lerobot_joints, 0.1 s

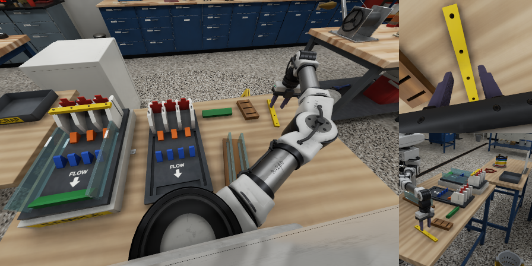R joints 69 96 -88 42 -88 96 -8, 708 -511 54, 0 0 -100, -31 -95 0, 44. Torso joints 523. Base. Head -10 52. Camera 244 -14 509, 61 -11 -78, -18 -98 0
{"j1.pos": 68.9, "j2.pos": 95.7, "j3.pos": -87.8, "j4.pos": 42.5, "j5.pos": -87.5, "j6.pos": 95.5, "j7.pos": -7.9, "grip.pos": 40, "t1.pos": 523.5, "forward.pos": 0.0, "left.pos": 0.0, "turn_left.pos": 0.0, "pan.pos": -10.4, "tilt.pos": 51.5}

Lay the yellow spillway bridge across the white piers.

{"j1.pos": 69.0, "j2.pos": 95.5, "j3.pos": -87.9, "j4.pos": 42.6, "j5.pos": -87.6, "j6.pos": 95.3, "j7.pos": -7.8, "grip.pos": 40, "t1.pos": 523.5, "forward.pos": 0.0, "left.pos": 0.0, "turn_left.pos": 0.0, "pan.pos": -10.4, "tilt.pos": 51.5}
